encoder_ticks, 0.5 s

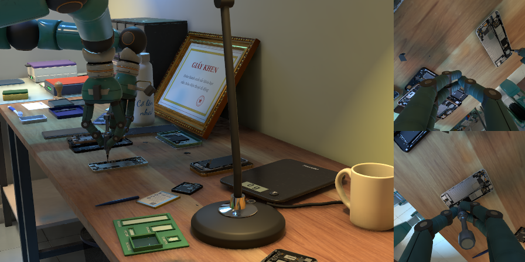R joints 126 50 -103 98 103 -67 101, 513 -81 70, 1 0 -100, 85 -53 1, 3, tips 0 -9 145, 12 9 146, -12 13 145. L joints 108 31 -73 51 -78 94 -95, 580 45 54, -29 -12 -95, -70 -65 29, 0, tips 0 6 145, 12 -4 146, -12 -3 146. Torso joints 383. Base. Camera 172 -1256 391, 43 87 -25, 90 -45 -2
3480,2620,880,3160,3219,1280,3202,3,0,-9,145,12,9,146,-12,13,145,3272,2401,1215,2624,1163,3115,964,0,0,6,145,12,-4,146,-12,-3,146,383,0,0,2048

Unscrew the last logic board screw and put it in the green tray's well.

3517,2616,834,3156,3248,1311,3755,0,0,11,133,12,-1,142,-12,-9,134,3276,2405,1216,2629,1163,3117,967,0,0,4,144,12,-2,145,-12,-2,146,380,0,0,2048
